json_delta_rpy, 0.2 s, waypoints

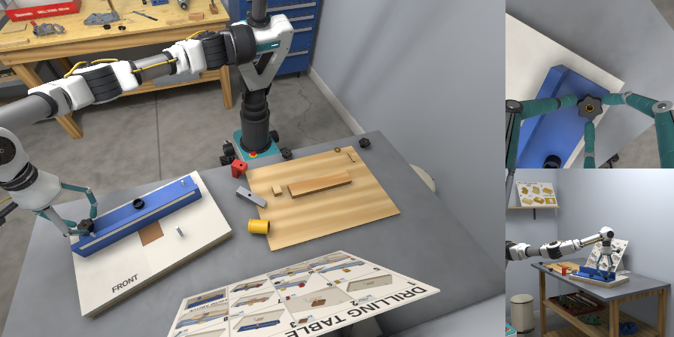R 555 -694 80, 0 0 -100, -98 -19 0, 40, tips 0 -27 199, 23 13 199, -23 13 199. Base. Camera 963 -365 654, -57 20 -79, 36 93 -2

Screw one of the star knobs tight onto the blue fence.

{"arm": {"position": {"x": 0.2, "y": 0.7, "z": 0.4}, "rotation": {"roll": 0.1, "pitch": 0.0, "yaw": 38.0}, "thumb": {"thumb_x": 0.0, "thumb_y": 0.3, "thumb_z": 0.0}, "index": {"index_x": -0.4, "index_y": -0.2, "index_z": 0.0}, "middle": {"middle_x": 0.0, "middle_y": -0.2, "middle_z": -0.1}}}
